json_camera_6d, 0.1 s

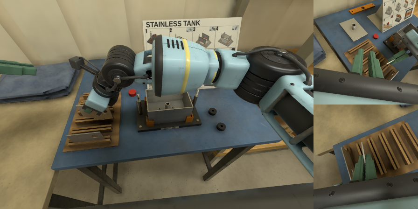R -214 12 432, -64 46 61, 6 -77 64, 3. L -346 -95 368, 52 -9 85, 76 49 -42, 13. Base. Head -5 50. Camera 464, 0 -64 -77
{"right": {"position": [-0.214, 0.012, 0.432], "rotation": [-0.764, -0.446, -0.466, 0.056, -0.766, 0.640], "gripper": 0.003}, "left": {"position": [-0.346, -0.095, 0.368], "rotation": [0.382, -0.865, -0.325, 0.765, 0.493, -0.415], "gripper": 0.013}, "base": [0.000, 0.000, 0.000], "head": [-0.089, 0.872]}

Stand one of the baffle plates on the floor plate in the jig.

{"right": {"position": [-0.181, -0.010, 0.426], "rotation": [-0.748, -0.540, -0.387, 0.214, -0.747, 0.629], "gripper": 0.000}, "left": {"position": [-0.345, -0.095, 0.368], "rotation": [0.382, -0.865, -0.324, 0.765, 0.493, -0.415], "gripper": 0.013}, "base": [0.000, 0.000, 0.000], "head": [-0.088, 0.872]}
